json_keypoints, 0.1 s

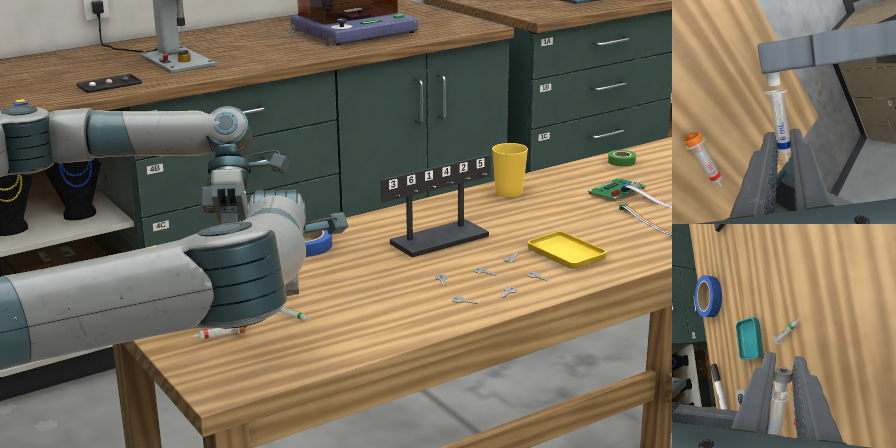R 755 68 116, 33 63 -70, -32 -63 -71, 19. L 683 114 117, -32 -60 -73, -34 -65 68, 14. Camera 61 -1370 857, 45 81 -38, 87 -49 -4
{"right": {"points": [715.7, -7.1, 200.9, 761.4, 80.4, 130.0, 748.9, 56.2, 102.6]}, "left": {"points": [721.7, 185.9, 205.3, 677.4, 102.6, 129.2, 689.1, 124.8, 105.8]}}

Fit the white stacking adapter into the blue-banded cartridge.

{"right": {"points": [711.9, -5.4, 200.7, 754.6, 76.3, 123.3, 748.2, 63.8, 109.1]}, "left": {"points": [721.7, 185.9, 205.3, 679.8, 107.3, 124.3, 686.6, 120.2, 110.7]}}
